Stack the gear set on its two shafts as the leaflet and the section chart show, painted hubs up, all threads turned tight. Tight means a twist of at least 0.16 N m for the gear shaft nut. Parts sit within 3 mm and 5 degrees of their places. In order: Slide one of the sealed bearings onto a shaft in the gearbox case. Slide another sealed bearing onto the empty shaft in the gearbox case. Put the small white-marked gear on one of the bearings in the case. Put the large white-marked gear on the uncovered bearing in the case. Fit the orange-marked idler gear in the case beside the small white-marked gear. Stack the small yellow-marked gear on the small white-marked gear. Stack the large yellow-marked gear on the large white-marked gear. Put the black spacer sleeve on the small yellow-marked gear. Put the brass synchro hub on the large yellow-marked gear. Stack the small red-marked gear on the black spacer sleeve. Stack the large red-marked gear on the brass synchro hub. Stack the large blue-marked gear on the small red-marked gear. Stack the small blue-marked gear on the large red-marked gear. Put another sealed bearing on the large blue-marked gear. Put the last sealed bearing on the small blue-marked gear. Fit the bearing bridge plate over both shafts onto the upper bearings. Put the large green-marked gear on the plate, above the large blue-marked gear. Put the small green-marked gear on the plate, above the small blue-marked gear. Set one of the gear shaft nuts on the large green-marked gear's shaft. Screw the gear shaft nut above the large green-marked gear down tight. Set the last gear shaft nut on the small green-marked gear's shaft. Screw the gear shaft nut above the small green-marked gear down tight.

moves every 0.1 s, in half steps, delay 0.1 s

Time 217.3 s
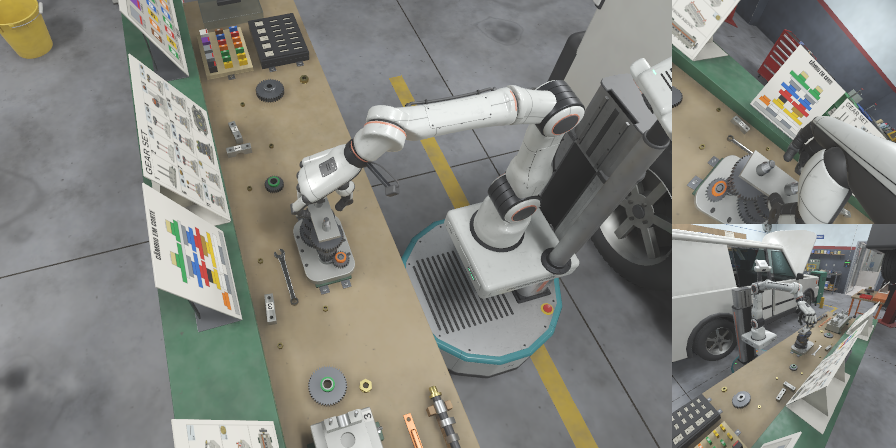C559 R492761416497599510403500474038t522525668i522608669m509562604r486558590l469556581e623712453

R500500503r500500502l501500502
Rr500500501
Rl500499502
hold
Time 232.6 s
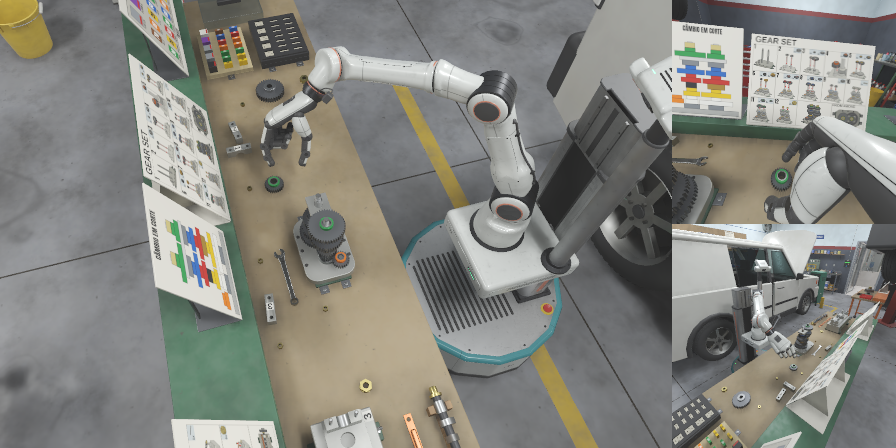C559 R466787476500588452400500500042t521523676i521610678m509562606r486557594l469556585e593720469

R501526504501502502500
hold
R502502499
R502498499
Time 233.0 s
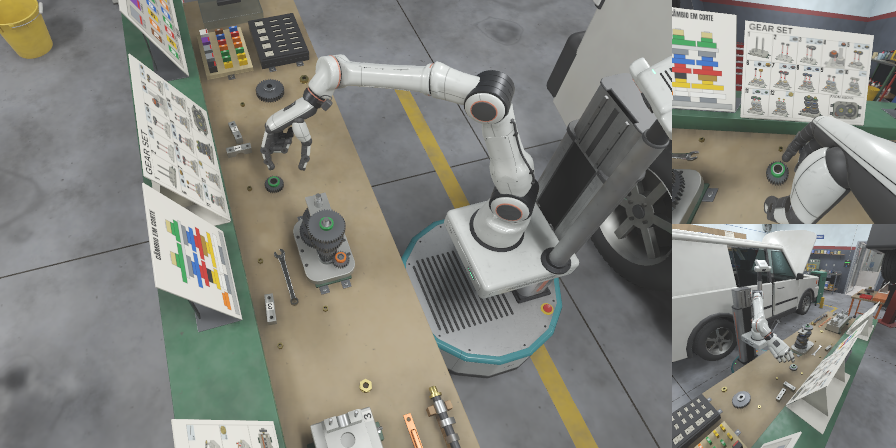C559 R465793477499588452400500502043t521522676i521610678m509562606r486557594l469556585e592721470

hold
hold
R488506494t500502500i500498500
R473516488t500506500i500496500m500500499r500500499l501500499
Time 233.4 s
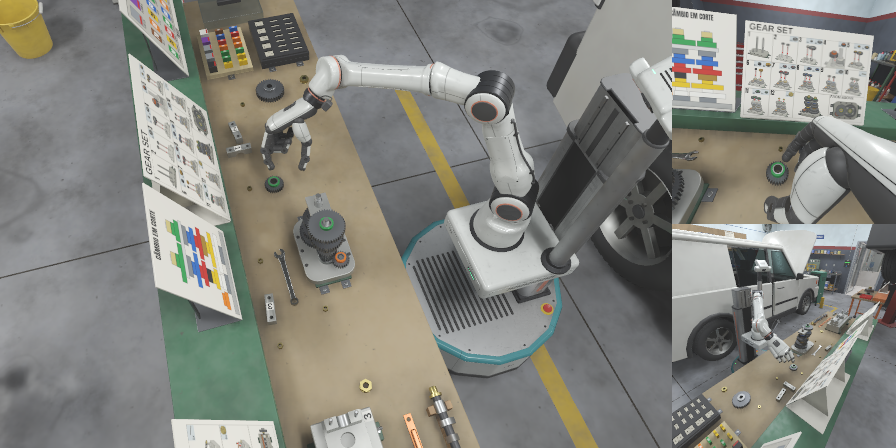C559 R465794477499588453400500502043t521522676i521610678m509562606r486557594l469556585e592721470

R463534486t500502500i500498500m500500499r499500500l501500500
R462546484m499500500
R470550488i500501500m500500501
R484544492t500499500
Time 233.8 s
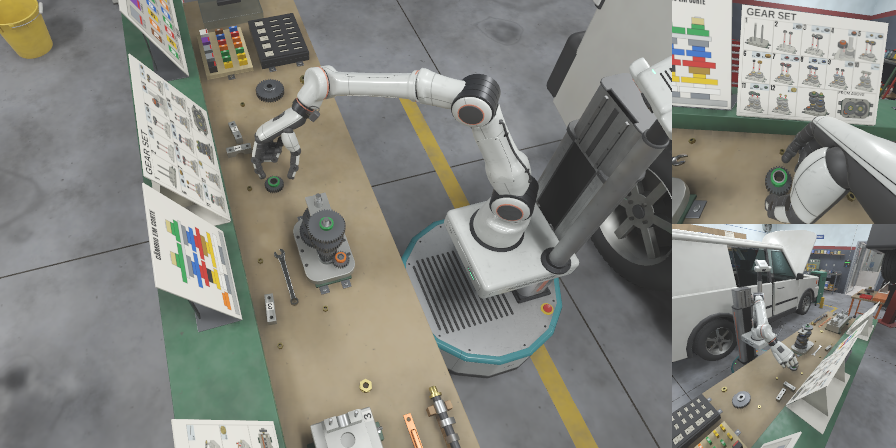C559 R457802474500588453400501501039t521525676i521608678m508562605r485557594l470556584e585725471

R495532497
R500522500
hold
R503502500
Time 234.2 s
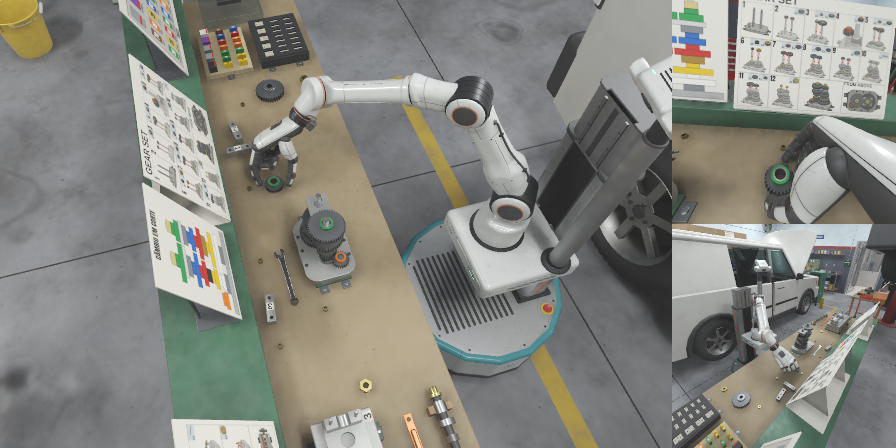C559 R455808474499588453400500502040t522525676i521609678m509562606r485557594l470556585e581727472

hold
Rt499500500
Rt499503500i500498500
Rt499509500i500492500
Rt499513500i500489500
Rt499512500i500489500
Rt499502500i500498500m500500499
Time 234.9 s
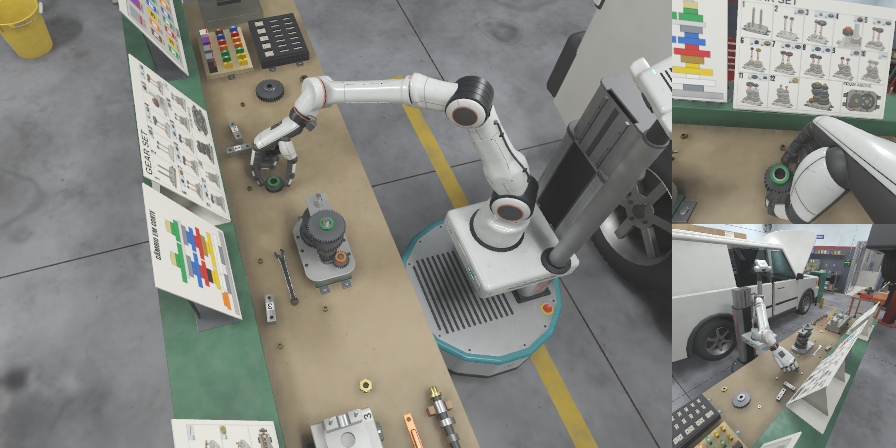C559 R455808474499588453400500502030t523531677i522602678m509562606r485557594l470556585e582727472

Rt499508498i501492498m500500496r500501497l500500497
Rt500515496i502485496m500499495r501500496l501500496
Rt500517496i502484496m500500495r500500496
Rt500519496i502483496m500500495r500500496l501501496
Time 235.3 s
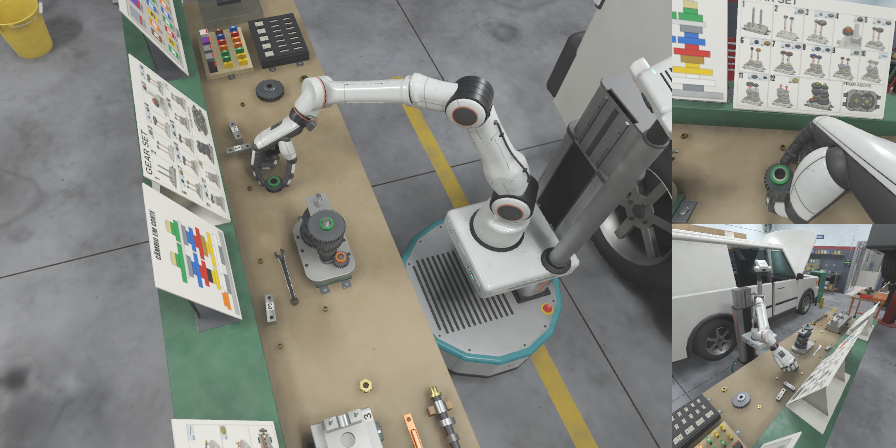C559 R455809474499588453400500502028t523532677i522600678m509561601r486557591l470556581e582727472

R502500499m500500495r500500496
R502496499501500502500m500500496r500501496l501501497
R505484496m500500496r500501496l500501497
R507468492m500500496r500501496l500501497
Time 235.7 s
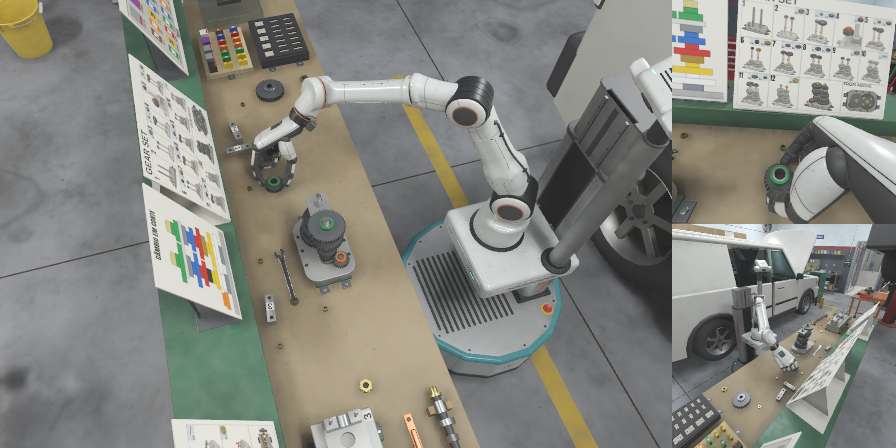C559 R455808474499588453400500502028t522532676i522600678m509562596r486557586l470557578e582727472

R513444484t501519496m500500496r500501496l500501497
R521426475m500501496r500501497l500501497
R530416464
R535410454m500502498r499502498l500501498
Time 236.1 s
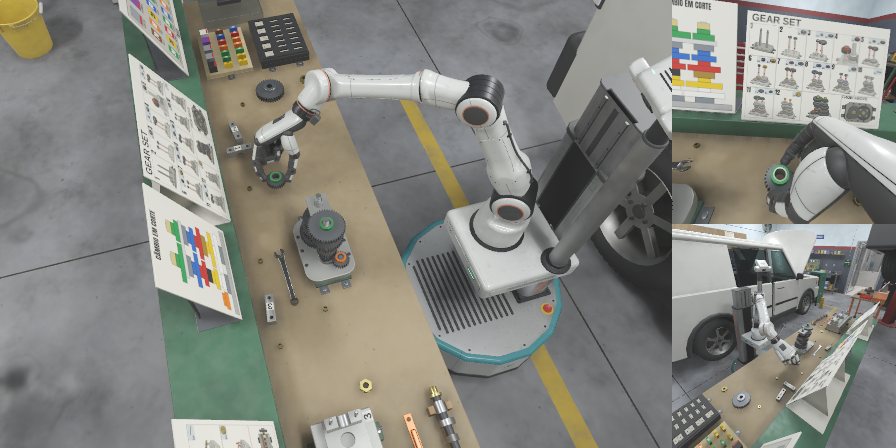C559 R458796470498588453400500502028t522532676i522600678m509562590r486558581l469558574e587723469

R540410448500502500500
R543414448
R545416444t502519496r500502499
R547420443500500497500
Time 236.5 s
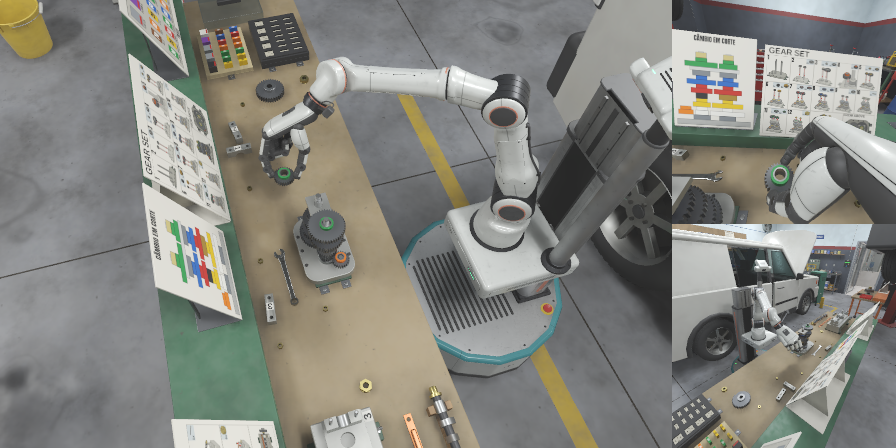C559 R466777458497588453400499504029t522532676i522600678m509564589r486560580l469559572e599717463

R549422439
R550424438499500498500
R551426435
R551430435499500498500
